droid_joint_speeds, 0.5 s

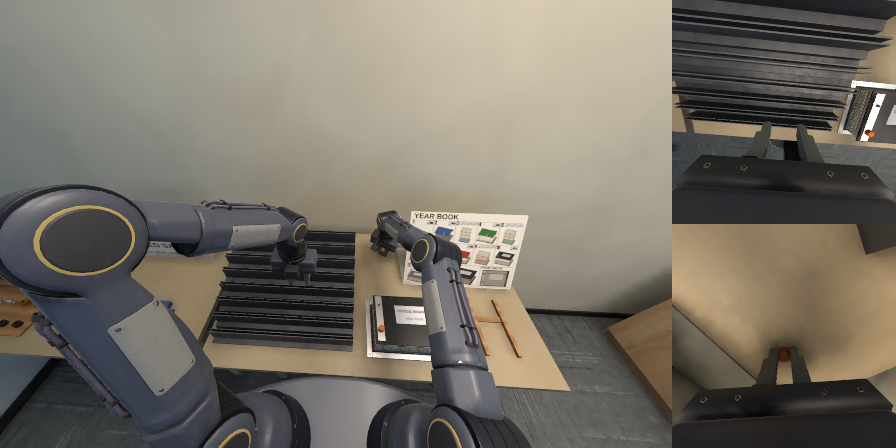R joints 1 84 4 35 -33 59 45, 693 -171 793, 10 -6 -99, 50 87 0, 17. L joints -24 23 -7 113 -21 53 32, 393 129 1026, 0 0 -100, 0 -100 0, 36. Torso joints 577. Base. Camera 56 4 1594, 71 4 -70, 5 -100 0

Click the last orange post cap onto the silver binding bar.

[-0.07, -0.55, 0.01, 0.84, -0.10, -0.19, 0.29, 1.00, 0.00, 0.00, 0.00, 0.00, 0.00, 0.00, 0.00, 0.67, 0.000, 0.000, 0.000, 0.000]
